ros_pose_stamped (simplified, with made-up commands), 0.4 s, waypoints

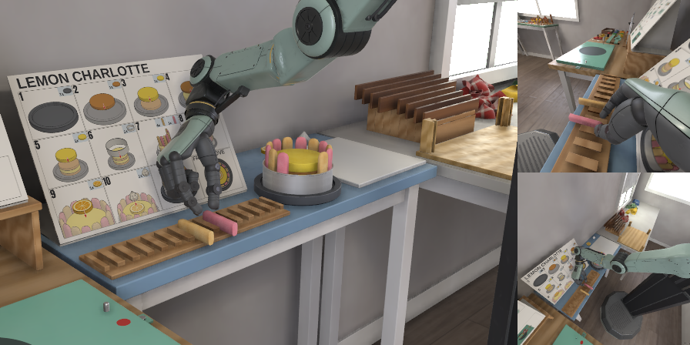R 373 -370 45, -24 44 -87, 90 43 -3, 6, tips 19 38 149, 21 75 150, 8 52 89, -13 48 80. Base. Camera 589 749 486, -26 -91 -32, -96 27 2
pose: {position: {x: 0.3732, y: -0.3700, z: 0.0450}, orientation: {x: -0.521, y: -0.814, z: -0.126, w: 0.225}}
gripper: {position: 0.0064}
thumb: {thumb_x: 0.0192, thumb_y: 0.0381, thumb_z: 0.1488}
index: {index_x: 0.0208, index_y: 0.0746, index_z: 0.1502}
middle: {middle_x: 0.0075, middle_y: 0.0525, middle_z: 0.0892}
ring: {ring_x: -0.0133, ring_y: 0.0484, ring_z: 0.0799}
base: {forward: 0.0000, left: 0.0000, turn_left: 0.000}

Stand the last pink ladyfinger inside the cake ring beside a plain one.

pose: {position: {x: 0.3709, y: -0.3661, z: 0.0340}, orientation: {x: -0.521, y: -0.814, z: -0.125, w: 0.224}}
gripper: {position: 0.0063}
thumb: {thumb_x: 0.0194, thumb_y: 0.0382, thumb_z: 0.1488}
index: {index_x: 0.0208, index_y: 0.0745, index_z: 0.1501}
middle: {middle_x: 0.0074, middle_y: 0.0525, middle_z: 0.0894}
ring: {ring_x: -0.0133, ring_y: 0.0483, ring_z: 0.0792}
base: {forward: 0.0002, left: 0.0000, turn_left: 0.000}
